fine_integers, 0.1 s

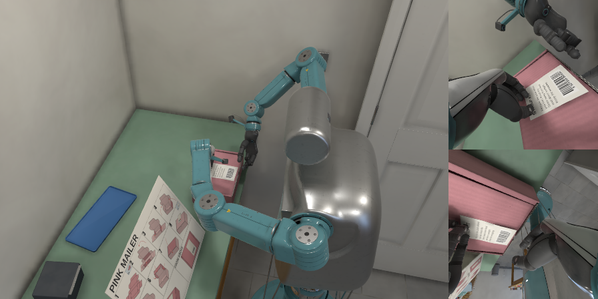R 311 -261 938, 24 96 -10, -42 1 -91, 12, tips 15 27 124, 15 66 125, 7 43 74. L 436 -242 908, 0 0 -100, -11 99 0, 20, tips 17 -31 122, 21 -63 123, 4 -67 124. Base. Camera 182 886 2085, 12 -72 -68, -98 -18 1
31072,-26104,93806,-15833,5516,1334,1241,1493,2742,12447,1479,6642,12525,666,4324,7440,43553,-24180,90805,-1663,31355,-6,1953,1651,-3057,12243,2115,-6338,12319,410,-6681,12378,0,0,0

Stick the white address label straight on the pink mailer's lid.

31174,-26193,93727,-15822,5522,1347,1280,1497,2746,12445,1456,6669,12515,661,4318,7445,43624,-24284,90178,-1651,31359,-49,3514,1450,-1992,12458,2115,-7191,12560,410,-7294,12533,-3,-13,-4
